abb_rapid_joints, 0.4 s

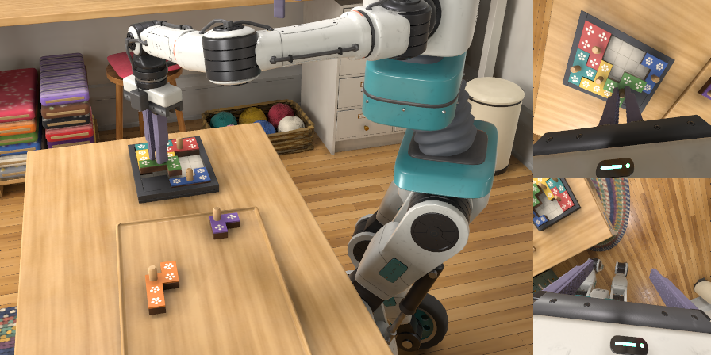R joints 118 33 -89 112 -62 96 -100, 358 -105 290, 0 0 -100, 0 -100 0, 128. L joints 90 45 -102 84 91 -79 -74, 524 278 61, 0 0 -100, -92 39 0, 13. Torso joints 337. Base. Camera -88 1368 767, 27 -80 -53, -95 -32 0
T_ROB_R: MoveAbsJ [117.6,33.3,-89.0,111.7,-62.4,96.1,-100.0], vmax, fine, tool0;
T_ROB_R: g_MoveTo 128.0;
T_ROB_L: MoveAbsJ [90.3,45.2,-101.7,84.4,91.1,-78.6,-73.6], vmax, fine, tool0;
T_ROB_L: g_MoveTo 12.8;
Set_torso [337.3];
Set_base [0.0,0.0,0.0];

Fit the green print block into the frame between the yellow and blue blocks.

T_ROB_L: MoveAbsJ [89.4,45.0,-101.8,84.1,90.6,-77.8,-73.5], vmax, fine, tool0;
T_ROB_L: g_MoveTo 0.0;
Set_base [-0.1,-0.1,0.0];
